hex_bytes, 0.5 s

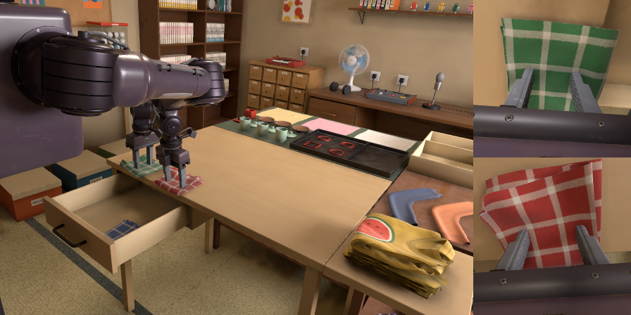R -172 535 1026, 7 99 9, 80 0 -61, 59. L -310 536 1150, -3 100 2, -60 0 -80, 46. Base. Camera 1332, 2 39 92, 100 -6 0

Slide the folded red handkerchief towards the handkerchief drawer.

70D7577E48007D37F175881A8A98007F27F47FB95A800800800
